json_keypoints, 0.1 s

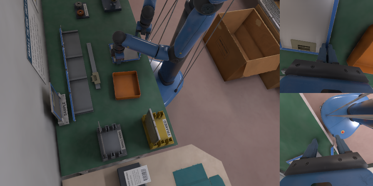R 158 -107 15, 5 -2 -100, -91 42 -6, 60. L 366 34 18, 0 0 -100, 11 99 0, 9. Base. Camera 600 696 1082, -24 -35 -90, -93 35 12
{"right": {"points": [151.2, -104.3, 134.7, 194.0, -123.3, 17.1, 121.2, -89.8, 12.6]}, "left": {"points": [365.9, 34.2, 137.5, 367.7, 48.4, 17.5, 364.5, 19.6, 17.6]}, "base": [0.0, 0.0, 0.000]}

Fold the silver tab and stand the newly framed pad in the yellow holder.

{"right": {"points": [153.3, -105.2, 135.1, 196.7, -123.8, 17.7, 123.4, -91.6, 12.9]}, "left": {"points": [365.3, 33.0, 136.3, 366.6, 43.6, 16.3, 364.4, 23.7, 16.2]}, "base": [0.1, 0.1, 0.000]}
